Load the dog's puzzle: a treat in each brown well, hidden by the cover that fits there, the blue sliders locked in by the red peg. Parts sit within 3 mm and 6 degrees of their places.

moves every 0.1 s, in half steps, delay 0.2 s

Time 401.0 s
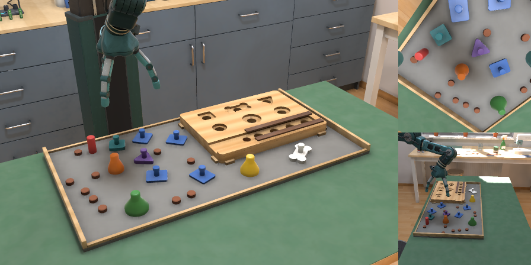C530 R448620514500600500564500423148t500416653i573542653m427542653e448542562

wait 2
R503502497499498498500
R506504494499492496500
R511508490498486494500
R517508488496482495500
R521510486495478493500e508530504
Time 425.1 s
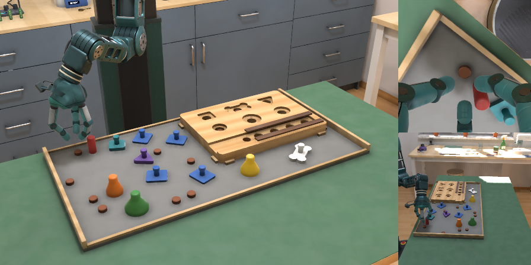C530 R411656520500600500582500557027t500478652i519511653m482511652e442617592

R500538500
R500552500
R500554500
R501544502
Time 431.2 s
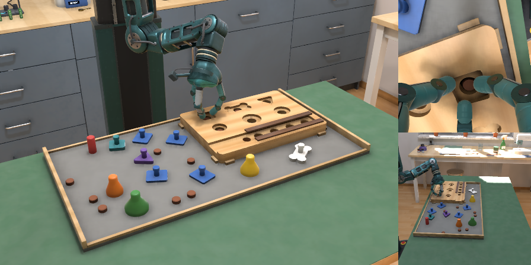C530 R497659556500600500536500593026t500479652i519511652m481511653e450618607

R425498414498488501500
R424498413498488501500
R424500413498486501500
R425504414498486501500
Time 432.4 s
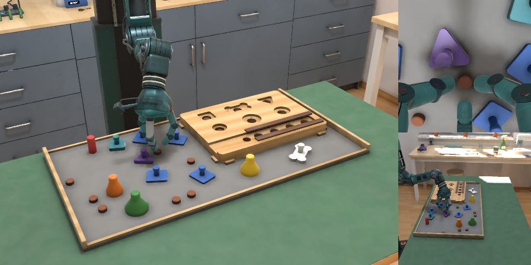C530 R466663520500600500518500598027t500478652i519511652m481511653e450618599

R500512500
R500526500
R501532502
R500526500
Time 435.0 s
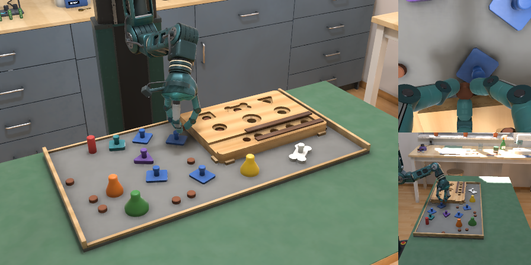C530 R487658537499600499518501598015t500484652i514508652m486508652e451618604

R591500571
R591500571
R591500571
R591500571
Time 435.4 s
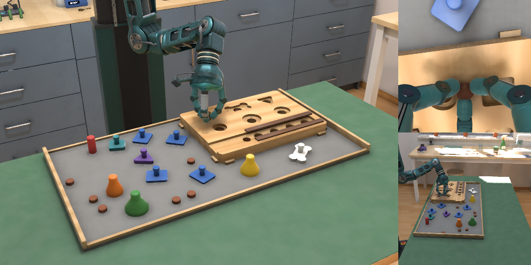C530 R506658551499600499518501598015t500484652i514508652m486508652e455618603

R591500571
R590500572
R589500570
R591500571
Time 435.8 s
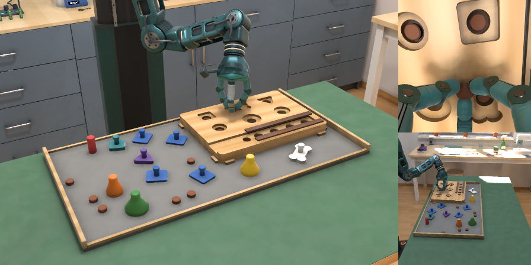C530 R524658566499600499518501598015t500484652i514508652m486508652e466616603

R589500570
R581502566
R566508553
R544514535
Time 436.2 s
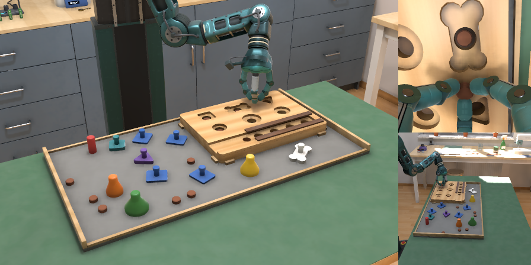C530 R543659581499600499518501598015t500484652i514508652m486508652e481611605

R523514517
R509508507
hold
hold
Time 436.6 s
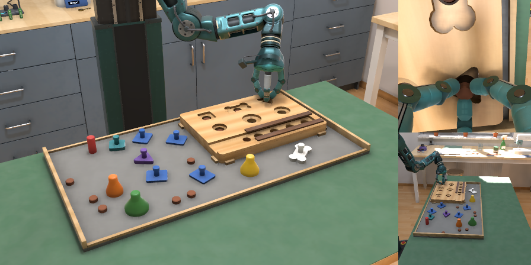C530 R549661586499600500518500598015t500484652i514508652m486508652e487609607

hold
Rt500505498i494496497m507496497
Rt500501500i499500500m501500500
Rt500499500i501500500m499500500
Rt500498500i501501500m499501500
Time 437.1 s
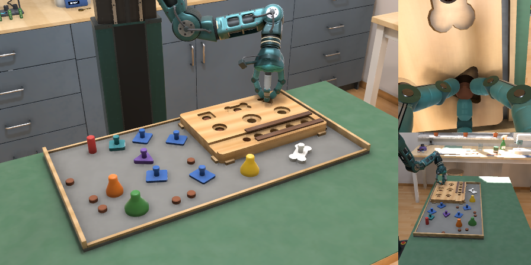C530 R549661586500600500518500598017t500484652i515508652m486508652e487609607

Rt500498499i502501499m498501499
Rt500498499i502501499m498501499
Rt500498500i502501500
Rt500498500m498501500
R492494495t500498501i502501501m498501501
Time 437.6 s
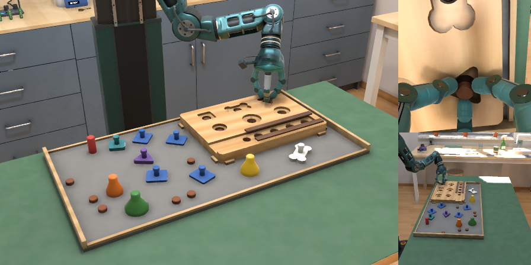C530 R549661586500600500518500598022t500481651i517510651m483510652e487609607

R479484484500502500500t500498501
R457482469500504500500
R433488454499506498500
R411496441500508500500
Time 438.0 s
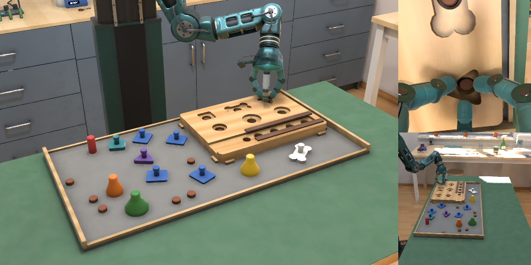C530 R546659583500600500519500598027t500478652i519511652m481511652e483610606

R404498435500508500500
R404498433500508500500
R402500433498508501500
R402500435499508503500
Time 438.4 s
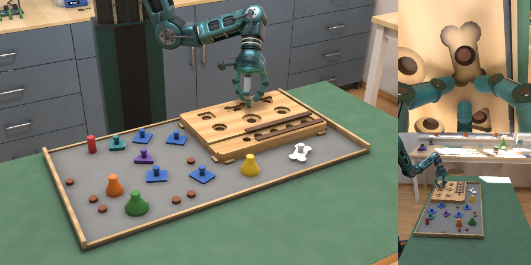C530 R528658571501600500524500597027t500478653i519511652m481511652e468616603

R402500435499508503500
R404498433500508500500
R404500433498508501500
R404500433498508501500
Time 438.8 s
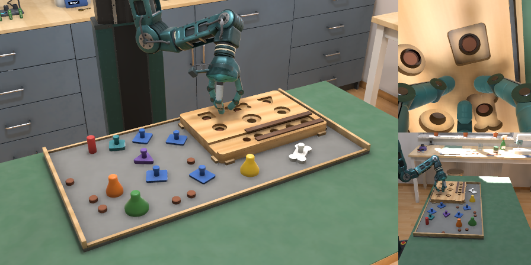C530 R508658558500600500529500596027t500478653i519511652m481511652e455618604

R402500433498508501500
R402498433498508501500
R404500433499508503500
R404500433499508503500
